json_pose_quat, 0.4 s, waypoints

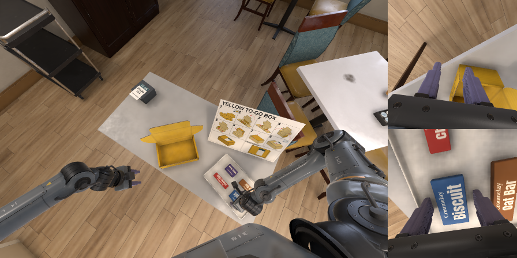R 62 -221 819, 0 -1 -100, 36 -93 1, 72. L 343 230 953, -3 -26 -97, 99 -13 0, 40. Base. Head -20 69. Camera 212 -19 1704, 34 -13 -93, -35 -94 0
{"right": {"position": [0.062, -0.221, 0.819], "rotation": [0.003, 0.983, 0.181, 0.001], "gripper": 0.072}, "left": {"position": [0.343, 0.230, 0.953], "rotation": [0.087, 0.745, 0.654, -0.098], "gripper": 0.040}, "base": [0.000, 0.000, 0.000], "head": [-0.356, 1.201]}

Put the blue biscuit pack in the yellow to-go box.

{"right": {"gripper": 0.045}, "left": {"position": [0.343, 0.230, 0.952]}}
